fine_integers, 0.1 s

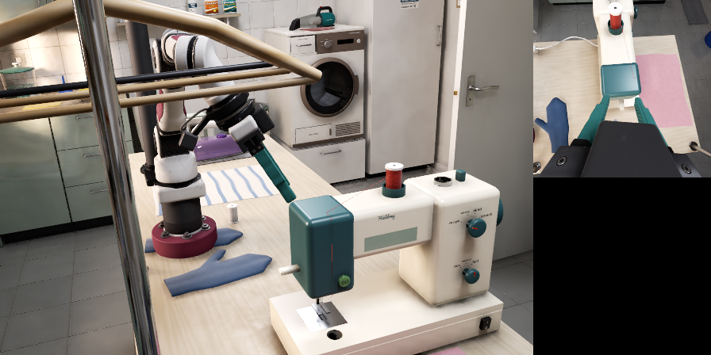R 114 -505 1226, 48 -9 -88, -18 -98 0, 46. Camera -126 -1206 1527, 27 89 -36, 95 -31 -6
11393,-50538,122554,29886,-2683,7701,4567

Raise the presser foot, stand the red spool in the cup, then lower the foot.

8558,-50888,118198,30224,-1180,7787,4567
